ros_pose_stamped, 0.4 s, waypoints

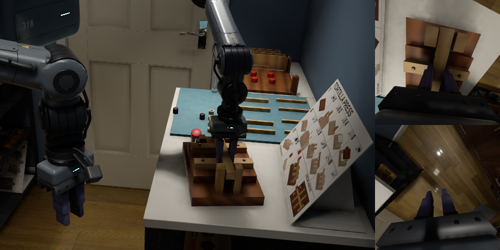R 400 -330 204, 0 0 -100, -17 -99 0, 24. L 518 197 95, 0 0 -100, -85 -52 0, 25. Base. Camera 885 -887 759, -37 82 -45, 90 44 5
right_pose: {position: {x: 0.3997, y: -0.3304, z: 0.2038}, orientation: {x: -0.996, y: 0.085, z: 0.000, w: 0.002}}
right_gripper: {position: 0.0236}
left_pose: {position: {x: 0.5184, y: 0.1972, z: 0.0949}, orientation: {x: -0.873, y: 0.488, z: -0.001, w: 0.000}}
left_gripper: {position: 0.0248}
base: {forward: 0.0000, left: 0.0000, turn_left: 0.000}

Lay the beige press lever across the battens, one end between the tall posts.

right_pose: {position: {x: 0.3994, y: -0.3305, z: 0.2040}, orientation: {x: -0.996, y: 0.085, z: 0.000, w: 0.001}}
left_pose: {position: {x: 0.5179, y: 0.1975, z: 0.0949}, orientation: {x: -0.870, y: 0.494, z: 0.000, w: -0.001}}
left_gripper: {position: 0.0388}
base: {forward: 0.0004, left: 0.0004, turn_left: 0.000}
